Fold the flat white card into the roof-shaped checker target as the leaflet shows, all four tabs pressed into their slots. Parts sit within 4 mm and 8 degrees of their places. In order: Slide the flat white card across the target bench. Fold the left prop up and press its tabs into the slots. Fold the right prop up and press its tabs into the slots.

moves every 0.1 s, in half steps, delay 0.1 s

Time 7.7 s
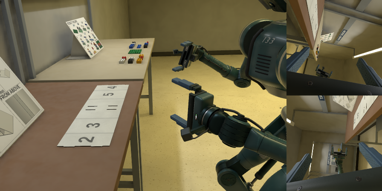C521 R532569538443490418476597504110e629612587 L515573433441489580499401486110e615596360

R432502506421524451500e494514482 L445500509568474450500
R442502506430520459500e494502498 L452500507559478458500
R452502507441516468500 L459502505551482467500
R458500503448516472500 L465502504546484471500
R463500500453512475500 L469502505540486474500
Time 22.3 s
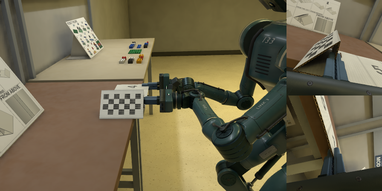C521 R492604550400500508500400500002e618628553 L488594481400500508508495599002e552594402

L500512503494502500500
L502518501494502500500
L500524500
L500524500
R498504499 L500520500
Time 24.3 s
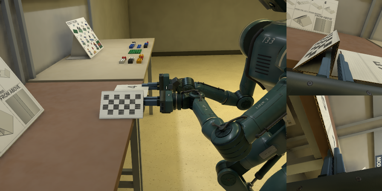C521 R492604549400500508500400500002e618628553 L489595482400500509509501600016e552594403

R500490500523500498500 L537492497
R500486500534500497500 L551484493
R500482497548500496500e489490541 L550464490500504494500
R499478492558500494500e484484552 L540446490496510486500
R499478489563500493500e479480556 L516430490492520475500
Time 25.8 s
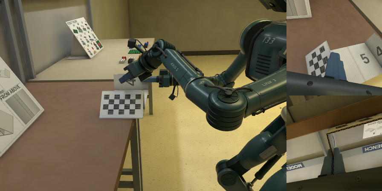C521 R491592537400500508492510401002e600612581 L472576482432557545555500584000e543567394

R498512475570500491500e470478514 L479544503
R498516475570500491500e470476514 L490534502
R497516476570500491500e472478511 L497524500
R497504476570498491500e469476508 L500512500
R497488476569498493500e465474507
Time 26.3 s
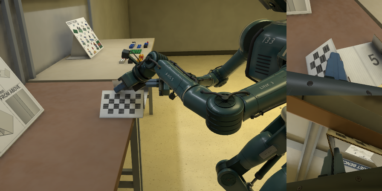C521 R490594531400500509494569428002e592606583 L469583483431557545555500584000e543570395

R498474472567498492500e459470502
R499466467569498493500e454468498
R498464462569498493500e451468493
R497468458569498493500e451470487
R496474455569496493500e452470483
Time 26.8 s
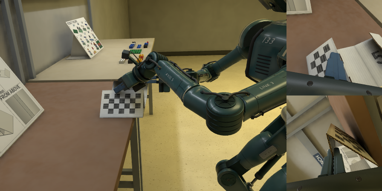C521 R489586522400500509499599484002e580598582 L469583483431557545555500584000e543570395

R496480452570496494500e453470481
R496488449570496494500e454470477
R496494449569496493500
R496500449570496491500
R497506448570496491500
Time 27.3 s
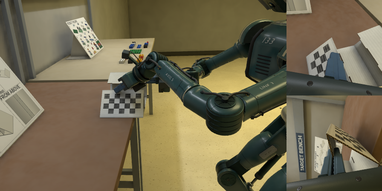C521 R488582510400500509503591542002e570593576 L469583483431557545555500584000e543570395

R497514451569496493500
R499520452569496493500
R498524459563498493500e472476468
R499526465558498494500e475478471
R499524473546498495500
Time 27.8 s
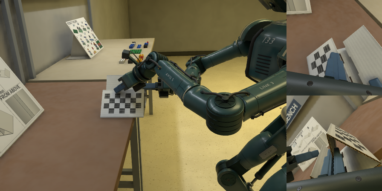C521 R487588497400500509508544589002e559585566 L469583483431557545555500584000e543570395

R501520480536498494500
R500514484527496496500
R501508490515496497500
R501504496
R503502497503498500500
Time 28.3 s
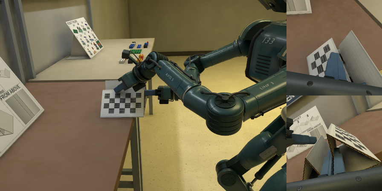C521 R487591494400500509509525597002e558584563 L469583483431557545555500584000e543570395

hold
hold
R501510498513498498500
R500520497525498498500
R500520497525498498500
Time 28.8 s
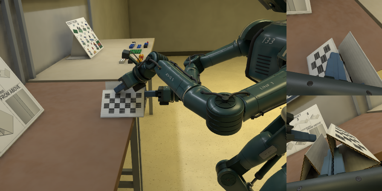C521 R487593494400500509509517598002e557584562 L469583483431557545555500584000e543570395

R500512497518498497500
R500510497513500498500
R500510497510500498500
R500510497508500499500
R500510497507500498500
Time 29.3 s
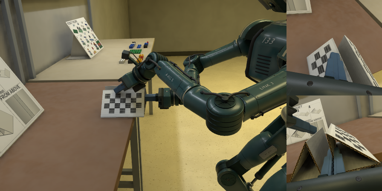C521 R487596493400500508508503600002e557583561 L469583483431557545555500584000e543570395

R500518497505500497500
R500524497 L500498500
R501524498 L497492500
R500522500 L497484500
R498512499 L497474500
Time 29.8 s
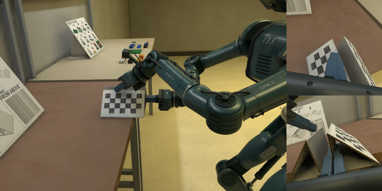C521 R487597493400497508508502600002e557584561 L469582483431557545555500584000e543570396

R498502499 L498468499
R498494499 L498470499
R501490498 L500476500
R500492500 L499486502
hold
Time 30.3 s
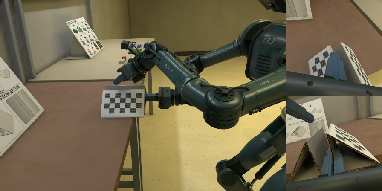C521 R487595493400500508508500600002e556583561 L469575483431557545555500584000e542566396

L500500500
hold
L502502501
L501506508
L503512518
L503522518
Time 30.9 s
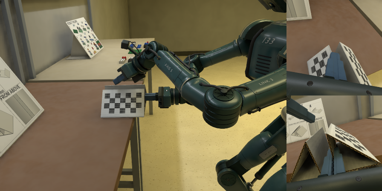C521 R487595493400501508508500600002e556583561 L469575484431557545555500584000e542566397

L501528514
L499526507
L500520503
R500500503497500500500 L502514501
R500500506493500499500 L502510501
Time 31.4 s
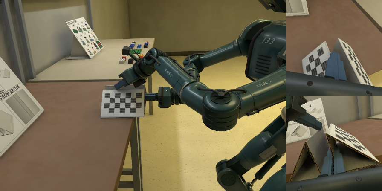C521 R487595493400500508508500600002e556583561 L469581487431557545555500584000e542569399

R499500507493500499500 L500510503498500499500
R498500506494500500500 L500508503
R497500503496500499500 L500506500
hold
hold
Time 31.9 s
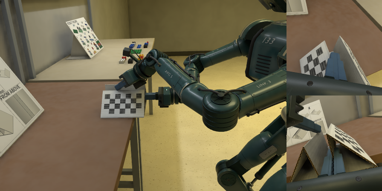C521 R487595494400500508508506600002e557583563 L469582487431557545555500584000e542570399

hold
R500506497501500498500
R498508496504500498500
R500508494505500497500
R498508496505500497500e495494493
R498508496505500497500e495494493
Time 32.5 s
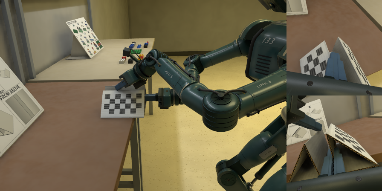C521 R487596493400500508508503600002e557584562 L469582487431557545555500584000e542570399

R498506499e497496495
R498506499505500497500
R498510499507500495500
R498518499505502497500
R500526500
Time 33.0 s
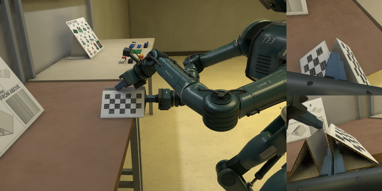C521 R487597493400500508508500600002e556583561 L469582487431557545555500584000e542570399

R500524500502500494500 L498496499
L497486500
R499514502 L497474500
R499504502 L497468500
R499496502 L497468500
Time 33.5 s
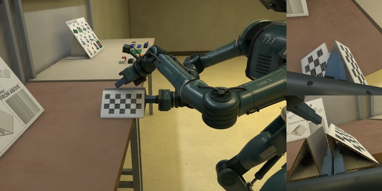C521 R487597493400499508508498600002e556583560 L470578487431557545555500584000e542568399

R500490500 L499474502
L500484500
R500496500
R500498500499500502500
R500498500
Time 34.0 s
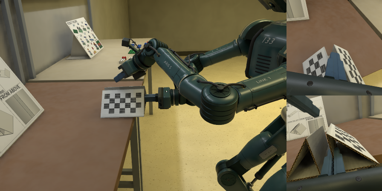C521 R487596493400502508508498600002e556582561 L469574487432557545555500584000e541565400

hold
R492500501 L501498498
R480500502 L504494495
R465498501 L509488489
R452498501 L516486482500500500524
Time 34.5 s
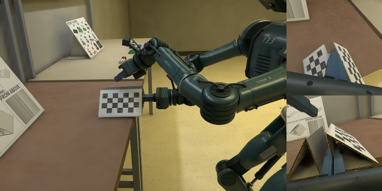C521 R482596493400502508508498600002e556581560 L470573486432557545555500584000e541565398

R445500503500500503500 L522482474
R449504504 L528480466500500500539
R463506503 L534480463
R479506500500500500514 L538484461500500500539
R489504501 L541484458
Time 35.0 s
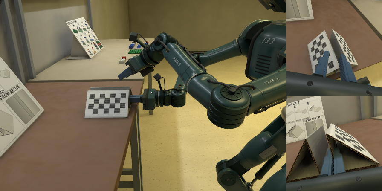C521 R471597494400500508508498600002e554581558 L477568478431557545555500584029e544563391

R499502502 L540486456500500500537
R511500499 L539490457
R524498502 L539490457501500498535
R543494511e506496526 L540492456
R561486521500498497512 L539492457498500499530
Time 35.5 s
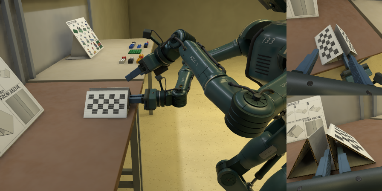C521 R474597495400500508508498600016e555581558 L488565466431557545555500584074e551562378

R570474538498496490500 L538492461
R570468554497494482540 L535492464500500500520
R562464566495488469540 L529494469
R555462571494482458540 L521496476500500500504
R550462574493480452540e560424609 L513498485
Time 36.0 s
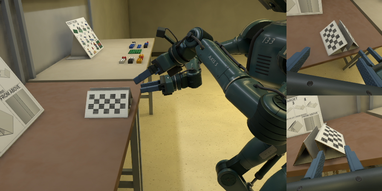C521 R493588509403523499499501600055e564572583 L498563456431557545555500584110e561561367

R546462573492482454540e567420597 L508500491
R540462568494486464540
R530468557495490475537 L501500498
R519476540498494487500 L500500500
R512482526
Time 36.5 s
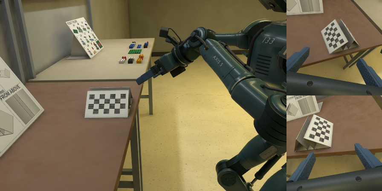C521 R502580525414549487490508599096e578558600 L499563455431557545555500584110e562560366

R505492512500500497500
hold
R499500502500500500500
hold
hold
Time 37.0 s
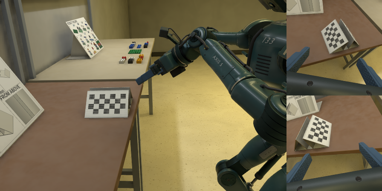C521 R503578528414550486489509599110e582556603 L499563455431557545555500584110e562560366

hold
hold
hold
hold
hold
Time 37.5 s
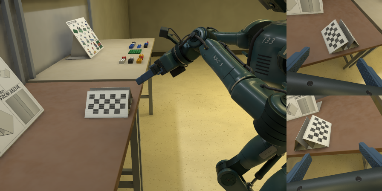C521 R503578528414550486489509599110e582556603 L499563455431557545555500584110e562560366

hold
hold
hold
hold
hold
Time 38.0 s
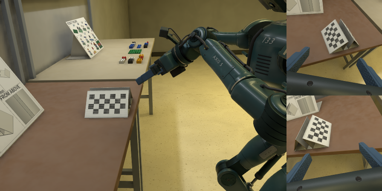C521 R503578528414550486489509599110e582556603 L499563455431557545555500584110e562560366

done
